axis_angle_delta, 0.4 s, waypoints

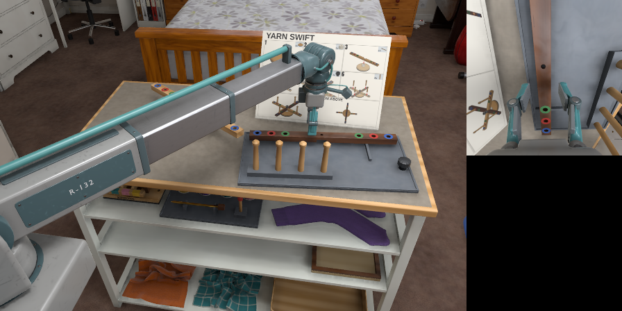R 751 -560 72, 0 0 -100, -100 -8 0, 52. Base. Camera -293 -534 778, 76 17 -62, 18 -98 -4

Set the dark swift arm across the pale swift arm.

position: 0.0 0.0 -3.2
